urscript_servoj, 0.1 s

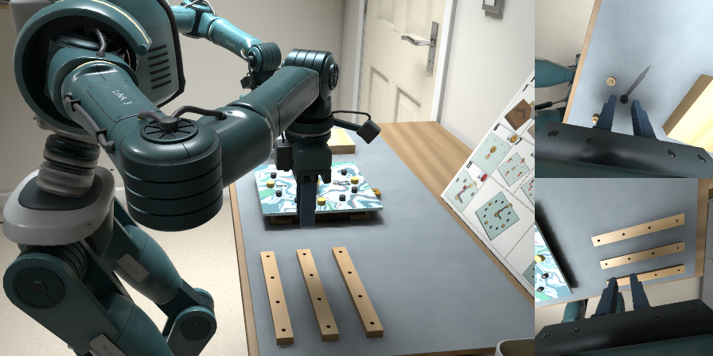R joints 75 68 -74 130 -93 95 -120, 346 -259 121, 0 1 -100, 1 -100 -1, 21. L joints 73 69 -91 129 -105 82 -17, 336 262 35, 0 1 -100, 98 20 0, 27. Torso joints 377. Base. Camera 218 -958 498, 9 91 -41, 99 -10 0
servoj([1.3075, 1.1927, -1.2874, 2.2613, -1.6219, 1.6536, -2.0944]) # right
rq_move(206) # right
servoj([1.2808, 1.1973, -1.5834, 2.2449, -1.8373, 1.4237, -0.2955]) # left
rq_move(193) # left
set_torso([0.377])
set_base([0.000, 0.000, 0.0000])

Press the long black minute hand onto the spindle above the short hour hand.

rq_move(207) # right
servoj([1.2818, 1.1950, -1.5832, 2.2447, -1.8377, 1.4256, -0.2924]) # left
set_base([0.000, 0.000, -0.0001])
